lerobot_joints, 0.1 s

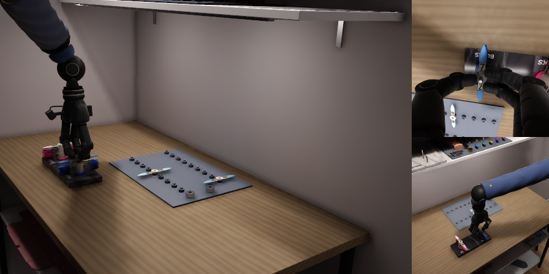R joints -8 128 1 120 -68 26 73, 537 -595 70, -5 -8 -100, 58 81 -9, 10, tips 0 -17 159, 15 15 160, -15 15 160. Torso joints 414. Base. Camera -592 -1293 534, 92 26 -29, 28 -96 3
{"j1.pos": -8.5, "j2.pos": 128.1, "j3.pos": 1.4, "j4.pos": 119.5, "j5.pos": -67.8, "j6.pos": 26.0, "j7.pos": 73.2, "grip.pos": 6, "thumb_x.pos": 0.0, "thumb_y.pos": -17.0, "thumb_z.pos": 158.5, "index_x.pos": 15.2, "index_y.pos": 15.4, "index_z.pos": 160.0, "middle_x.pos": -15.2, "middle_y.pos": 15.3, "middle_z.pos": 159.8, "t1.pos": 414.4, "forward.pos": 0.0, "left.pos": 0.0, "turn_left.pos": 0.0}

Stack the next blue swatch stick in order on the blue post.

{"j1.pos": -9.0, "j2.pos": 127.6, "j3.pos": 1.3, "j4.pos": 119.8, "j5.pos": -67.5, "j6.pos": 25.1, "j7.pos": 73.6, "grip.pos": 0, "thumb_x.pos": 0.0, "thumb_y.pos": -12.5, "thumb_z.pos": 155.7, "index_x.pos": 15.2, "index_y.pos": 10.7, "index_z.pos": 157.9, "middle_x.pos": -15.2, "middle_y.pos": 11.1, "middle_z.pos": 157.9, "t1.pos": 414.5, "forward.pos": 0.1, "left.pos": -0.1, "turn_left.pos": 0.0}
